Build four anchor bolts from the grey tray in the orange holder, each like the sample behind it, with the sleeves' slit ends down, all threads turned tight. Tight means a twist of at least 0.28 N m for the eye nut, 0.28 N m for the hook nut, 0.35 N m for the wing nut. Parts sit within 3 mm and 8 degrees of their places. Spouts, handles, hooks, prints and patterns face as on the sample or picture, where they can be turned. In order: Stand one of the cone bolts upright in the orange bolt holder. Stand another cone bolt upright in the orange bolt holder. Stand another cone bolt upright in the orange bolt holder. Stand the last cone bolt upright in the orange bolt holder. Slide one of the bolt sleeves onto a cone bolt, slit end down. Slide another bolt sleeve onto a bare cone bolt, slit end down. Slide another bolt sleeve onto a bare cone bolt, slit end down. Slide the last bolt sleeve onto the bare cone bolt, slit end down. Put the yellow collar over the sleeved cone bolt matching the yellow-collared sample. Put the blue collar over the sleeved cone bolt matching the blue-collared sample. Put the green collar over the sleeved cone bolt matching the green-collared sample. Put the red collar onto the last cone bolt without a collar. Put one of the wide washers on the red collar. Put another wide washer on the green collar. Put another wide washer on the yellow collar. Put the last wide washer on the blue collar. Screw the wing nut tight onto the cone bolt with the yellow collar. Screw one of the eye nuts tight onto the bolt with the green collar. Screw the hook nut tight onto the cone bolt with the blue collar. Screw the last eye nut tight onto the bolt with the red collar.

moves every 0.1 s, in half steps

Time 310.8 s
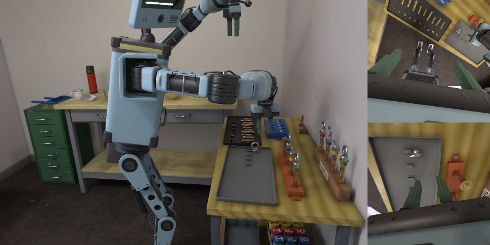C519 R579608528501600500600499505032e527544472 L556505596500600500510500401110e507483646

R489514522500428500500e505500510
R489512522500426500500
R489510522500428500500
R487514521500428500500
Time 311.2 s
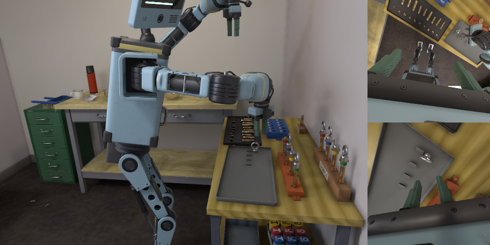C519 R577611533501600500583500556032e528544474 L556505596500600500510500401110e507483646

R489514522500428500500
R489514522500430500500
R489514522500430500500e508500512
R488512519500434500500e508496509
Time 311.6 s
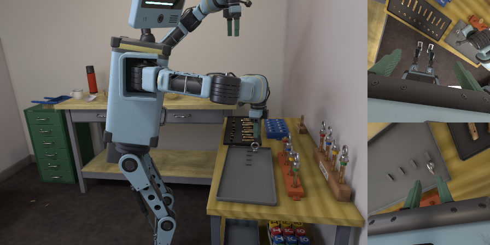C519 R574614538501600500543500590032e530545476 L556505596500600500510500401110e507483646

R491508516500444500500
R495506512500460500500
R496504507500476500500
hold
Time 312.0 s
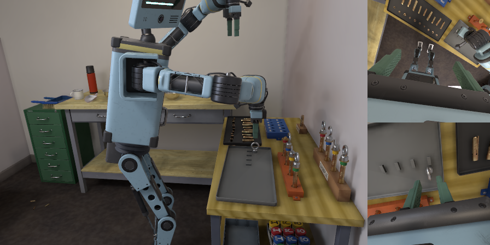C519 R573615540500600500519500598032e530546477 L556505596500600500510500401110e507483646

R500500500
hold
hold
R500516500500506500500
R500534500500514500500
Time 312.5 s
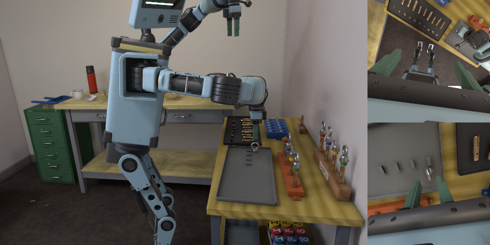C519 R573617540500600500522500598032e530546478 L556505596500600500510500401110e507483646

R500554500500520500500
R500562500500522500500
R500554500500514500500
R500536500
